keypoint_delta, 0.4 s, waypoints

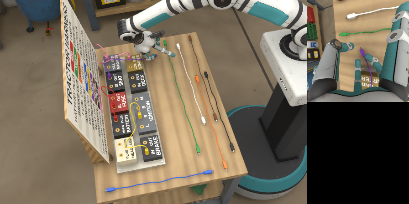R -53 1113 1027, 39 85 35, -65 53 -55, 42, tips 0 -29 146, 109 -35 132, 17 24 146, -17 24 146, -113 -37 129. Base. Camera 1171, -4 84 55, 100 5 0

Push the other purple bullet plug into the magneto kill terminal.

R500500501494506494506496504t500501500i503499497m499499499r501499500l500500500 B500500500
